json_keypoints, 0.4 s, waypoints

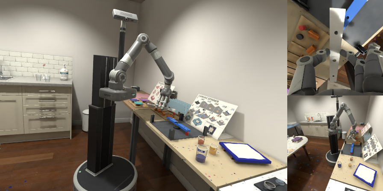R 372 307 135, -2 -5 -100, 0 -100 5, 27, tips 0 -27 175, 30 108 171, 0 24 177, -30 95 176. Base. Camera 961 -1026 516, -51 83 -20, 84 54 10
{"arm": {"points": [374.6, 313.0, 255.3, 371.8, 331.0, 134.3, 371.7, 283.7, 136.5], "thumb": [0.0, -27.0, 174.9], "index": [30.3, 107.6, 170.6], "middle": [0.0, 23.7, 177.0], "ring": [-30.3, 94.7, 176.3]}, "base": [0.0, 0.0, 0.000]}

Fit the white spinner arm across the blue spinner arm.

{"arm": {"points": [479.1, 276.9, 256.6, 469.5, 285.5, 136.2, 485.2, 256.8, 137.3], "thumb": [0.0, -5.8, 167.2], "index": [30.3, 107.8, 170.5], "middle": [0.0, -6.6, 164.0], "ring": [-30.3, 94.5, 176.4]}, "base": [0.1, 0.0, 0.000]}
